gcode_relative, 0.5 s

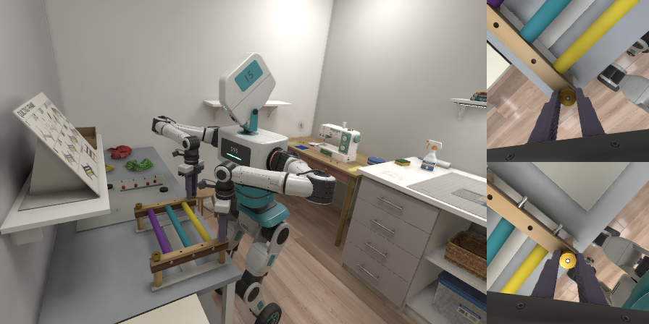R 308 -109 132, 0 0 -100, -95 -31 0, 26. L 381 225 132, 0 0 -100, -74 -67 0, 27. Base. Camera 865 800 709, -65 -67 -35, -73 68 7

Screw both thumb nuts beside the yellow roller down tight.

T1 G91 G1 X0.1 Y-0.3 Z-0.1 A0.0 B0.0 C0.2 S44.2
T2 G91 G1 X0.0 Y0.0 Z0.0 A0.0 B0.0 C0.2 S43.7
